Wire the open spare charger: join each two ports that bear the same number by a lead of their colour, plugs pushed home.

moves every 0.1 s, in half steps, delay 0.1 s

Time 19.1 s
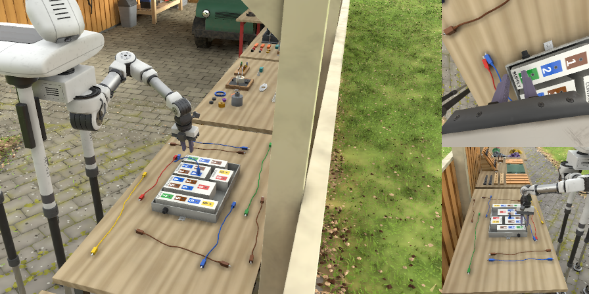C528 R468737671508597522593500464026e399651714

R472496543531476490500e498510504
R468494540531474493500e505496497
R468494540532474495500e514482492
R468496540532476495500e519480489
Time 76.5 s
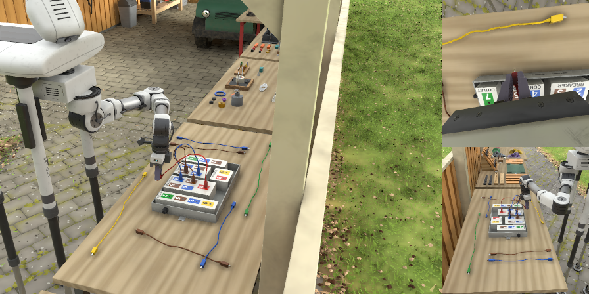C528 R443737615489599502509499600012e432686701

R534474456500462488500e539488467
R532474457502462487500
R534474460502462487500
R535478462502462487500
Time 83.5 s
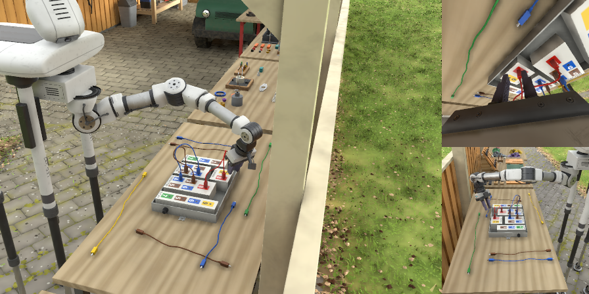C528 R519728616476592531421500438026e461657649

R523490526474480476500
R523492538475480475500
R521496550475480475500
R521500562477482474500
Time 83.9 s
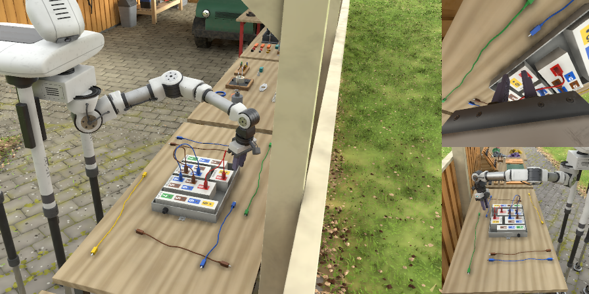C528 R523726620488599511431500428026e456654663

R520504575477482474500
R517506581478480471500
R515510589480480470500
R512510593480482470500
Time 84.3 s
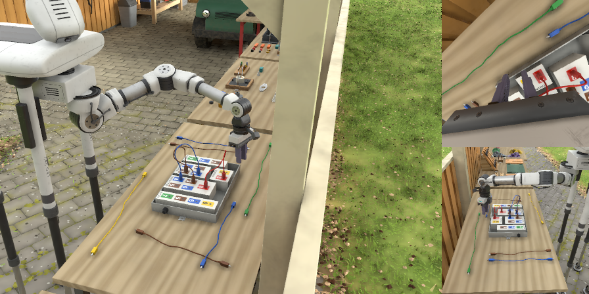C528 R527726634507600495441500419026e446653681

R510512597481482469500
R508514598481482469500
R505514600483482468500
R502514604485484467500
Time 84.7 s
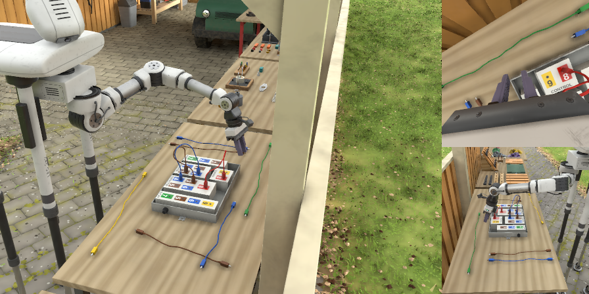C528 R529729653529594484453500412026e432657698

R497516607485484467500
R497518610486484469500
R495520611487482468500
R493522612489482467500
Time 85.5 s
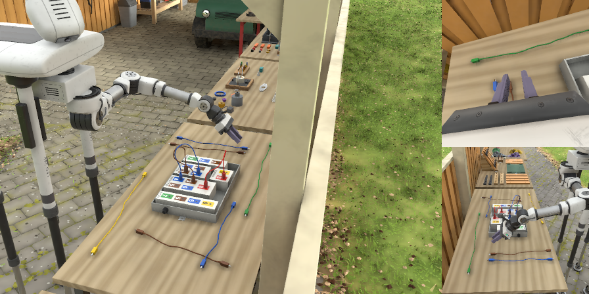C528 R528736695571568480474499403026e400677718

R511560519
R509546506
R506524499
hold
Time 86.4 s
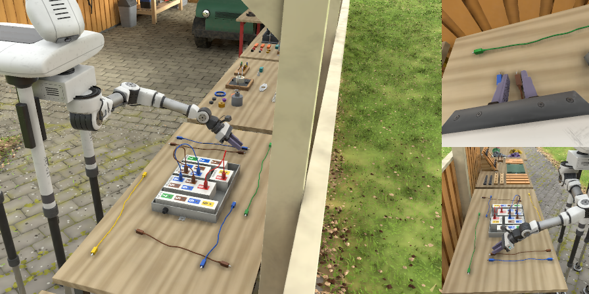C528 R530748701577562482477500403026e399688718

R506532494500498500500
R506530494500498500500
R503518498
R500508500500498500500
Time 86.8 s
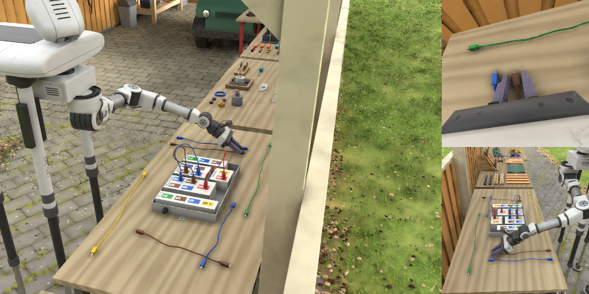C528 R531754700577562483479500402026e401690717

hold
R500500500500500500474
hold
hold
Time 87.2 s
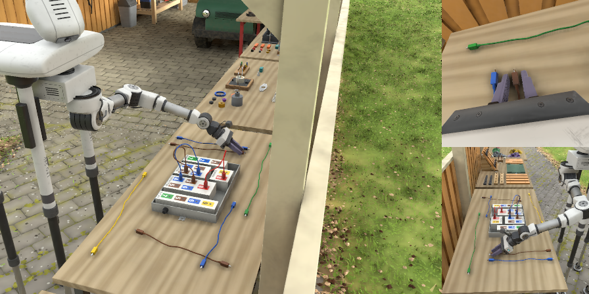C528 R531755700577562484479500402026e401690717

hold
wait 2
R500496500
R500484500
R499468498501498502500
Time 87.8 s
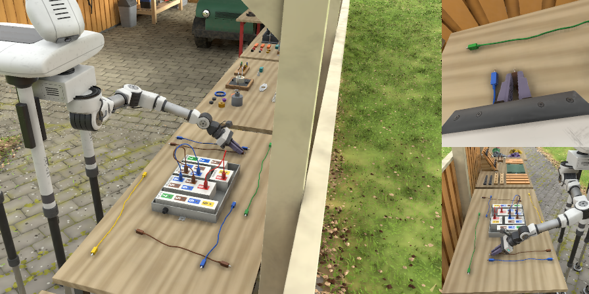C528 R531754700577562483479500402012e401690717

R500448493502494508500
R501438483503490517500
R505450474503484524500
R505474469504482530500
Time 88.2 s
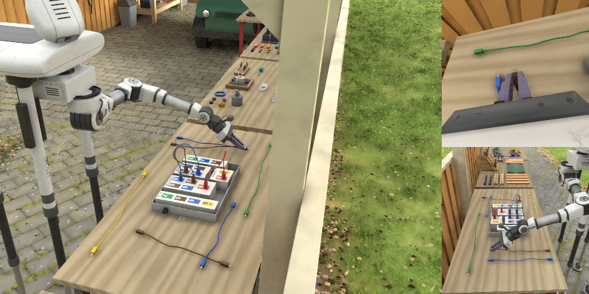C528 R531746699574566487483500401012e403681717

R503490470504480533500
R501492471502480534500
R500492469502478534500
R497492469499478533500
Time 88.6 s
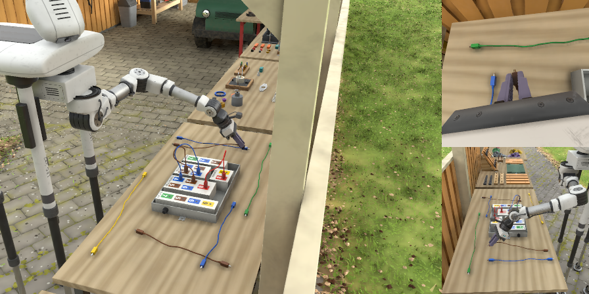C528 R532742693559581497496500400012e413669713

R495492468499478533500
R491490470497480534500
R488490470496480533500
R484490470495480534500
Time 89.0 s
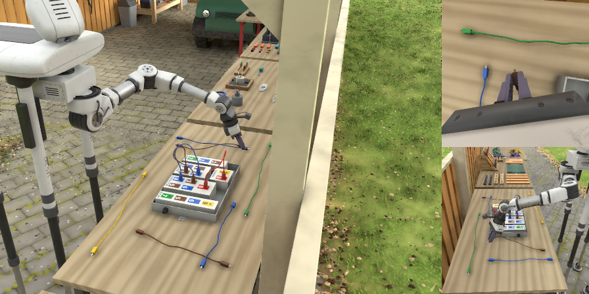C528 R531740687538592504511500401012e424663705

R481490469494480532500
R480490470492480533500
R477490470492478533500
R474490469489478532500
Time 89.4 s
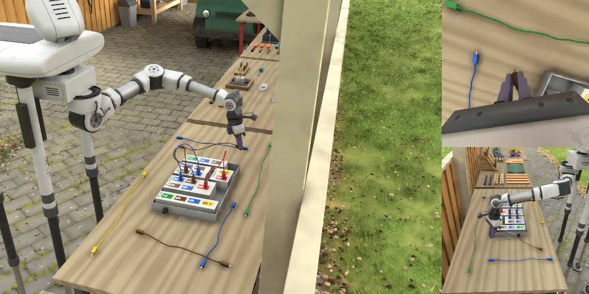C528 R527738681516599504525500403012e433661699

R472490470489480532500
R470490469488480531500
R470488467486480532500
R468488466485480530500
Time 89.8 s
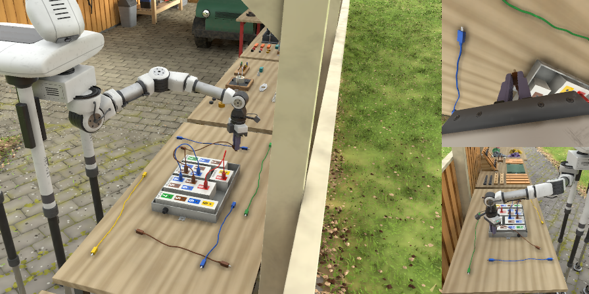C528 R522736675493600497539500408012e439662693

R468488466484480531500
R466488467484478528500
R465488465483478529500
R462488465482478528500
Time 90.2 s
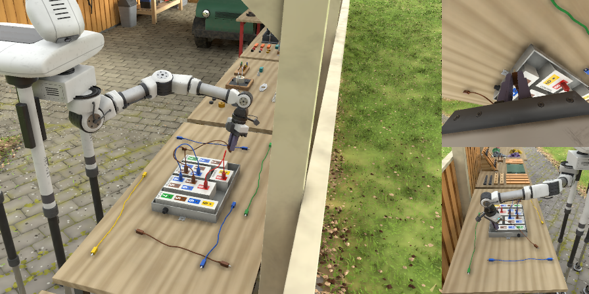C528 R515733668474595485552500414012e443664690

R461488463479480527500
R462488465479480527500
R466500467480480524500
R473514472484482519500
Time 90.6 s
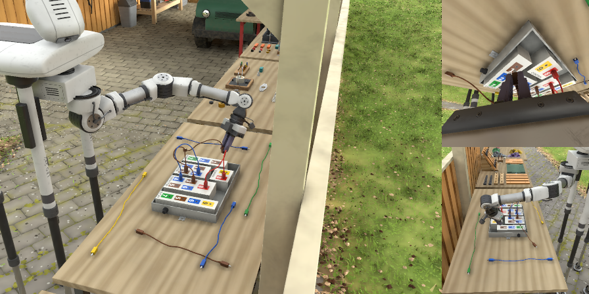C528 R508731661460586467564500423012e443668690

R482528483488490512500
R493532493
R499522498
hold
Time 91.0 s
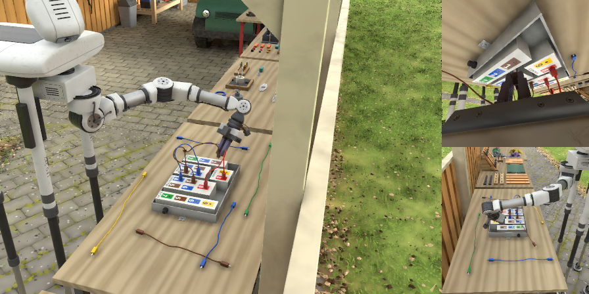C528 R504735657456579457570500428012e442673692

hold
hold
hold
hold
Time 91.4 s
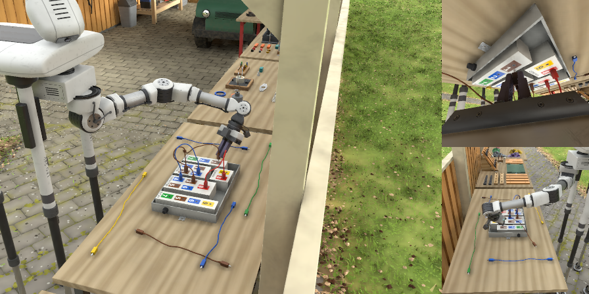C528 R504736657456579457570500428012e442674692

R500508500
R500520500
R500526500
R501522502
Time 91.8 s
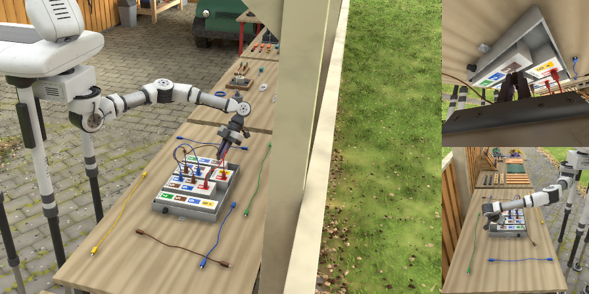C528 R504738657456579457570500428012e442674692

R500516500
R500518500
R500520500
R500522500
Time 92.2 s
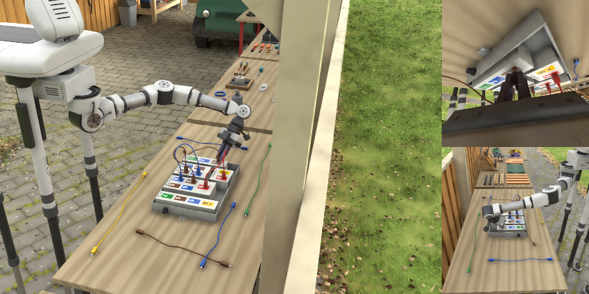C528 R504740657456578457569500428012e443676691

R500524500
R500524500
R500526500
hold
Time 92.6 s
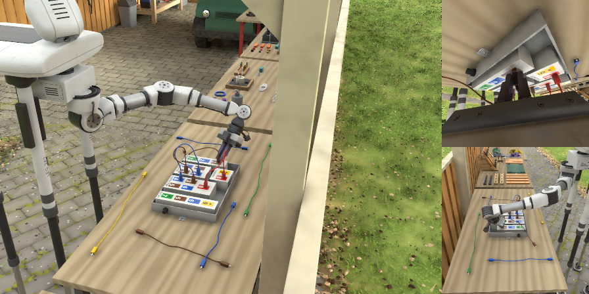C528 R504740657455578456570500428012e443677691

R500520500
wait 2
R500502500502500499500
R500502500503500498514
hold
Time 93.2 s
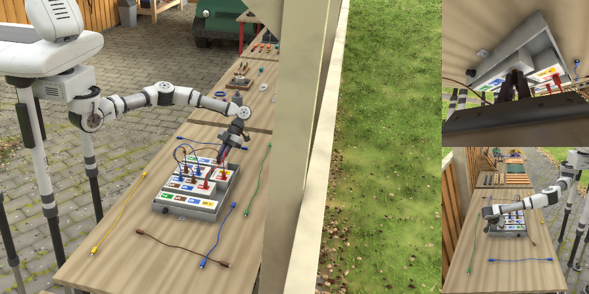C528 R504741657455578456569500428012e443677691

hold
hold
hold
R501500502
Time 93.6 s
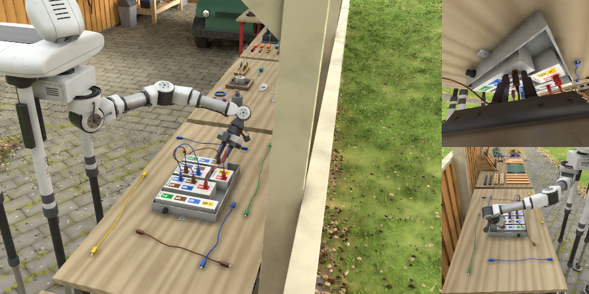C528 R504741657456579457569500428026e443676691

R501498502
R507488507
R513476513502498499500
R517460527504494495500
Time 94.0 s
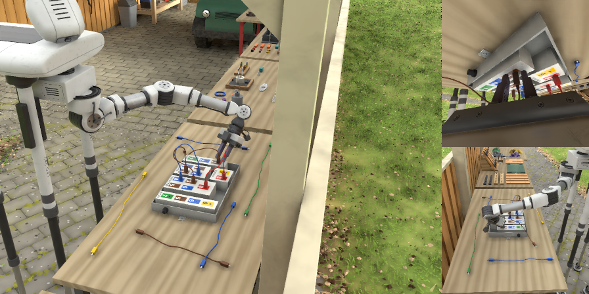C528 R505740658456579457570500428026e443676691

R513454537507488493500
R498468539513480487500
R482490532518476484500
R470502532522472482500
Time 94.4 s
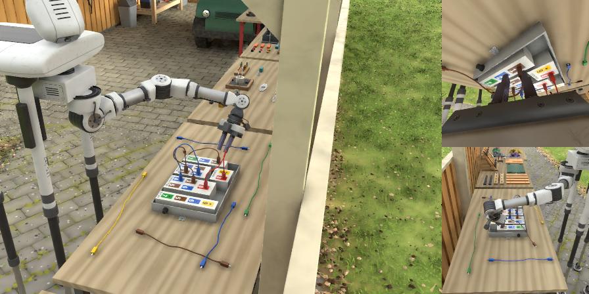C528 R506733664465585459576500436026e440670694

R469504530523472484500
R468504531524472485500
R469502530524472485500
R468502531525472487500
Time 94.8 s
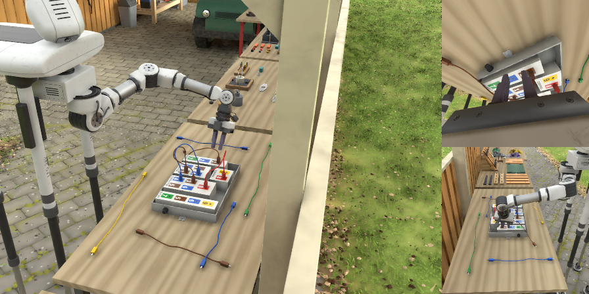C528 R500734670482593469588500452026e425661704

R468502531525472487500
R466502532524472490500
R464502534525472492500e456460508
R464500534526472493500e459472509
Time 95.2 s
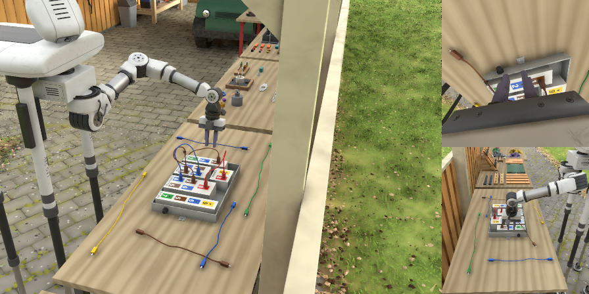C528 R493734677495599484595500470026e414651708

R466500532529472494500e462486511
R464500534527472495500e467488508
R464500534528472497500e472490508
R463500535528472499500e478494506
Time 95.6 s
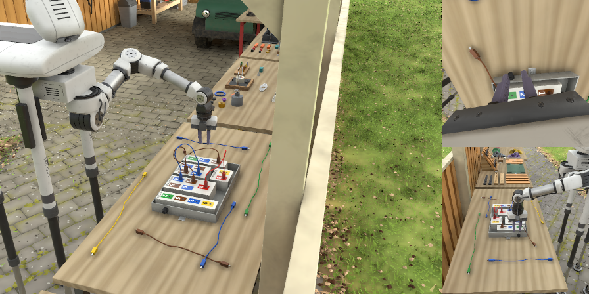C528 R486734683500600503599500489026e406647710

R461500533528472499500e483500506
R460500534529472501500e487504506
R461498533529472501500e491506505
R460498534528470504500e496508505
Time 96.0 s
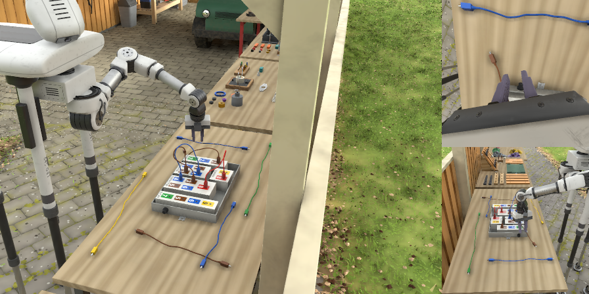C528 R478734690498597522600500509026e402646711

R459498532528470504500e499514505
R459498532527472507500e503518505
R458500530527472509500e508510502
R458506530527472509500
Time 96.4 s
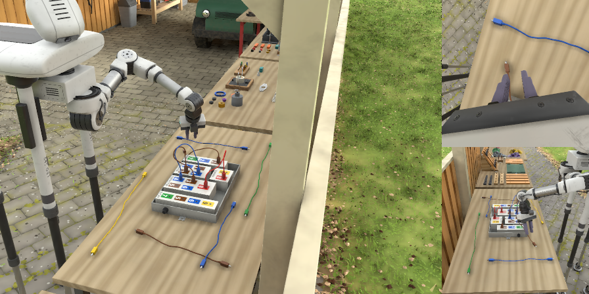C528 R469734697489591539596500528026e401649712

R459516529525474510500
R467540527519480507500
R479562522510488505500
R488562514
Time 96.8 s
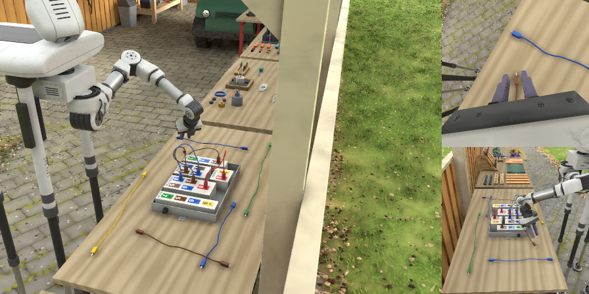C528 R462739702476583550590500544026e405650712

R494548506
R498524501
hold
hold
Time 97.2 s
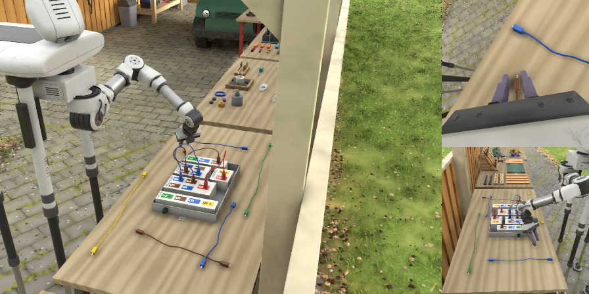C528 R461747704475583550590500544026e407655713

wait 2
R502502499503504501500
R502502496505508501500
R503504493509518504500
R502508492512524504500
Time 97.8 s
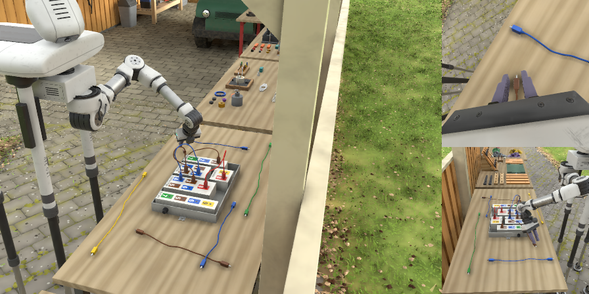C528 R461747703476582552591500542026e408655712

R503516489512524504500
R503524489509520504500
R502530492505512501500
R500530496
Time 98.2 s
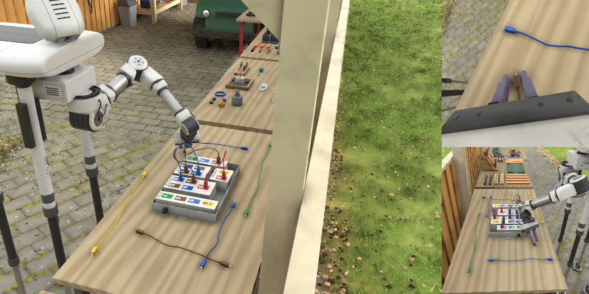C528 R462750702483577561596500527026e412655711

R499518498
hold
hold
R500500500500500500474
hold
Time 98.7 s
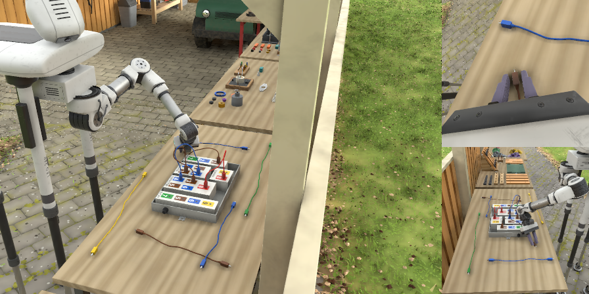C528 R462754701484576563597499525026e413658710

hold
hold
hold
hold
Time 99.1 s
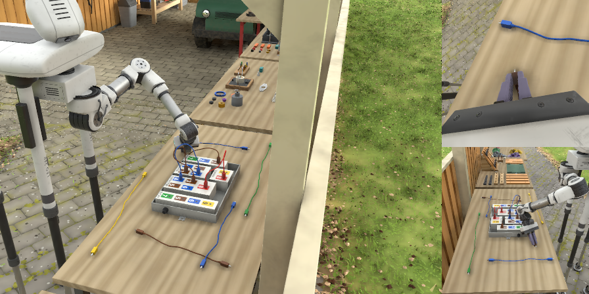C528 R462754701484576563597499525012e413658710

R500492500
R502476499
R504454491495498499500
R510434478484496496500
R513434464473496493500
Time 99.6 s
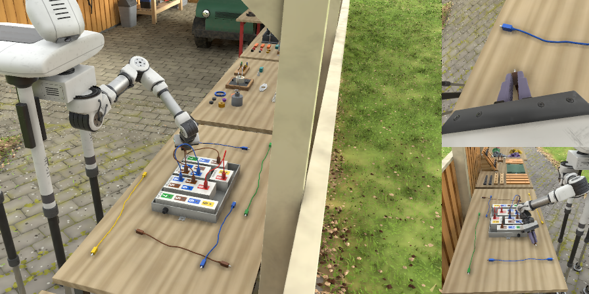C528 R462750700484577562597499526012e412655710

R519452454466494490500
R521472445463494490500
R524480443460492489500
R526482442459492487500
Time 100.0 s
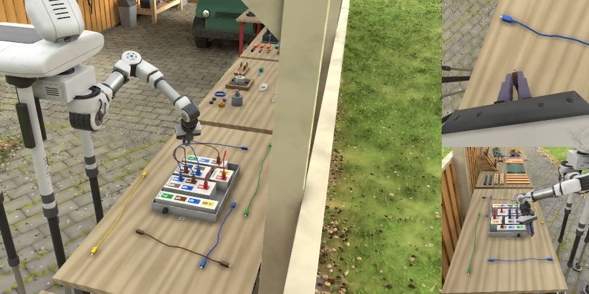C528 R465739692487589543596499530012e405650712

R526482442461492486500
R523482442461492486500
R522484440461494486500
R523486442461494486500
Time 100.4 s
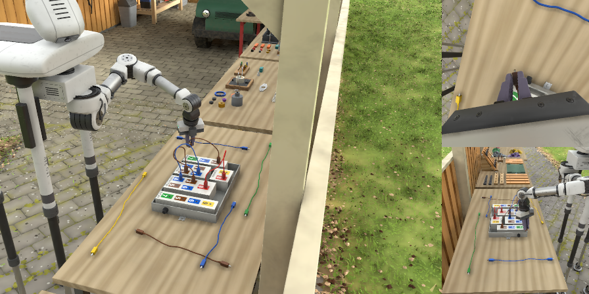C528 R471735680494598517594500535012e400655715

R525486440461492486500
R525488440462492483500e481554514
R526490439462492483500
R525492440462492483500
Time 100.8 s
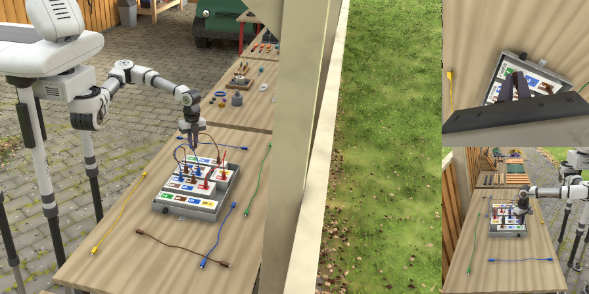C528 R475732668504599491592500540012e396663718

R525492440462492483500
R525492440462492481500
R525494440462494481500
R524500443465494481500
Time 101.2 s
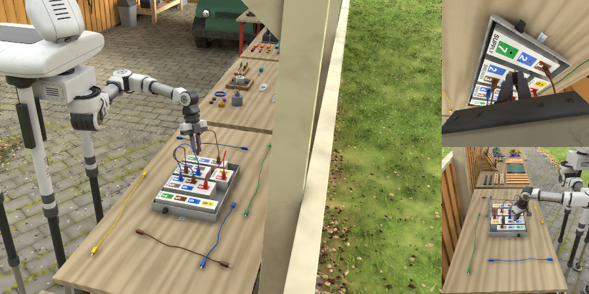C528 R481731656517592466589500545012e393675720

R523512449469494484500
R517524462476494487500
R509534480
R501532495
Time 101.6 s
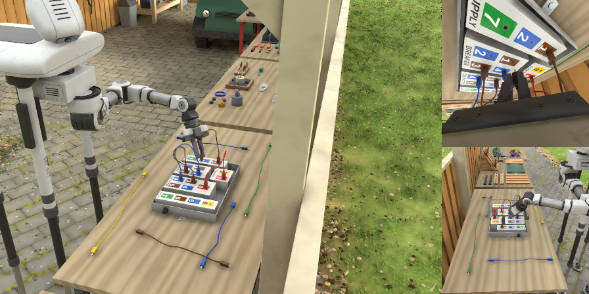C528 R485732646529580448587500549012e390688720

R500518500500500500500
hold
hold
hold
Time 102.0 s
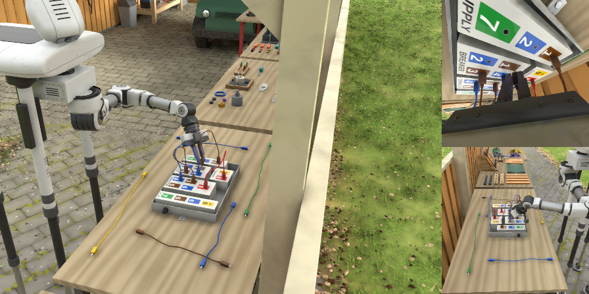C528 R485736645530579447587500549012e389691719

hold
R499504498
R500512496501500502500
R499518494
R501518497
R500516500502500499500
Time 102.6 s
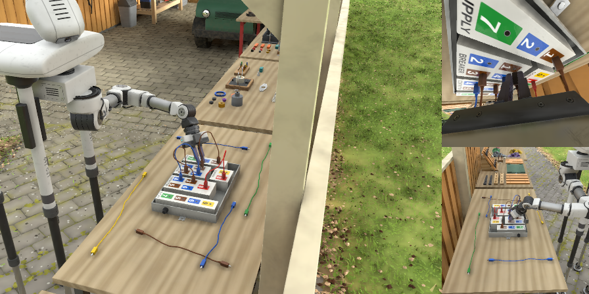C528 R485738644529580447587501549012e390691719

R500516500
R502518499
R502520499
R502522499
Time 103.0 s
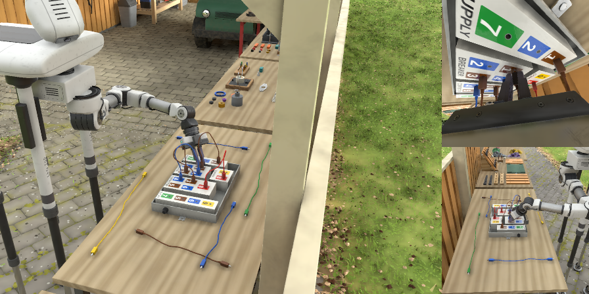C528 R485739644530579447587500549012e389692719

R502520499
R502520499
R502522499
hold
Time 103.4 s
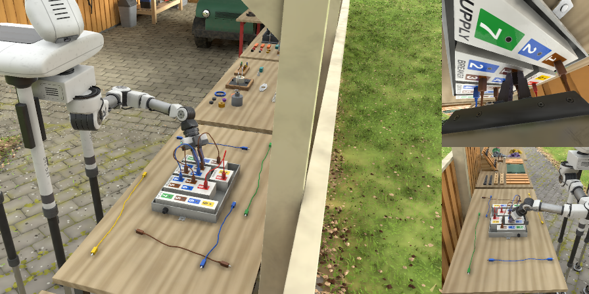C528 R485740644531579447587500549012e389693719

R502524499
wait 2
R502502499501500502500
R502502499504500502514
hold
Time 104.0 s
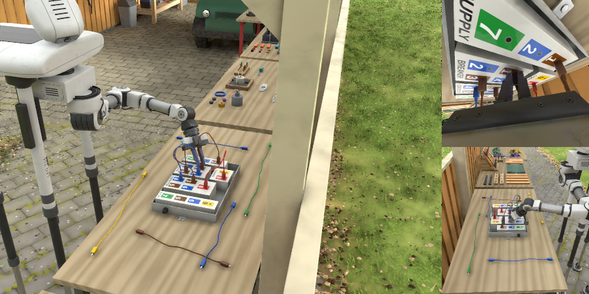C528 R485740644530579446587500549012e389693719

hold
hold
hold
hold
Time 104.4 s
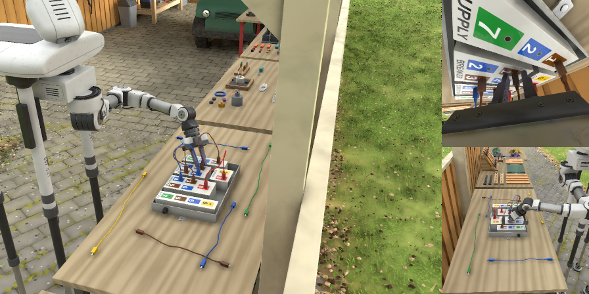C528 R485741644530580447587500549026e390692719

R498498501
R495488508
R490476518
R482460539505498504500
R477452558511494507500
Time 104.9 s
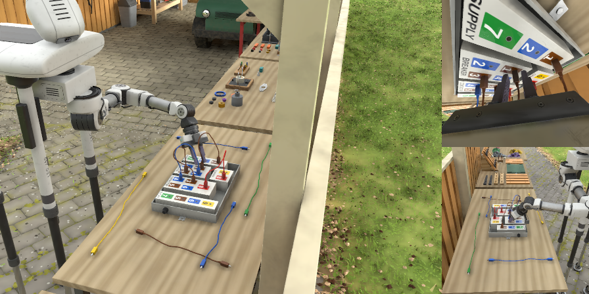C528 R484738646530580448587500549026e388691720

R480464571519490512500
R485486575525486515500
R489500577529484520500
R487502578530484522500
